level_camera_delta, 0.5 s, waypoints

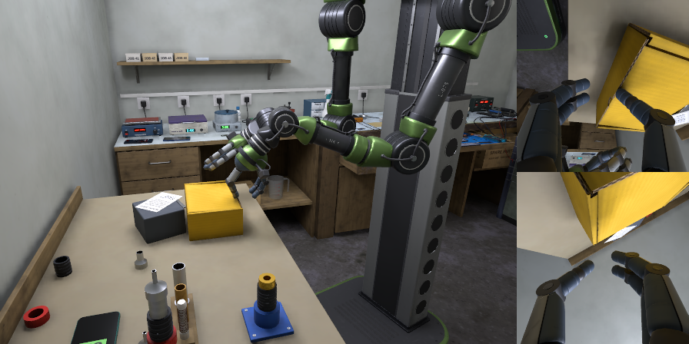R -156 352 1046, -75 41 -51, 33 -43 -84, 24, tips 0 -21 146, 12 20 147, -12 20 146. L -39 393 919, -17 96 24, -91 -6 -42, 37, tips 0 27 145, 12 -27 147, -12 -26 147. Base. Camera 485, 0 34 94, 100 0 0

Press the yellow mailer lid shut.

R403491458445495441501t500500500i500501500m500500500 L509483499500500499498t500498499i500500500m500501500 B500500500
